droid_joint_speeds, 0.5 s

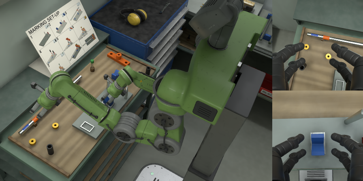R joints -28 -15 31 99 131 115 -103, 471 -41 85, 40 0 -92, 0 -100 0, 53, tips 18 -34 146, 18 35 147, -18 38 147, -18 -34 146. L joints 10 -13 80 55 144 112 -127, 610 293 250, 50 8 -86, 17 -99 0, 54, tips 18 35 147, 18 -35 147, -18 -35 147, -18 35 147. Torso joints 807. Base. Camera -72 826 1315, 27 -60 -75, -86 -50 10

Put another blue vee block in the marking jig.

[0.46, 0.18, 0.44, -0.29, -0.48, 0.96, -0.04, 0.57, 0.000, 0.000, 0.000, 0.000, 0.000, 0.000, 0.000, -0.002, 0.000, 0.000, 0.000, 0.000, 0.00, 0.00, 0.00, 0.00, 0.00, 0.00, 0.00, 0.57, 0.000, 0.000, 0.000, 0.000, 0.000, 0.000, 0.000, 0.000, 0.000, 0.000, 0.000, 0.000, 0.000, 0.000, 0.000, 0.000]
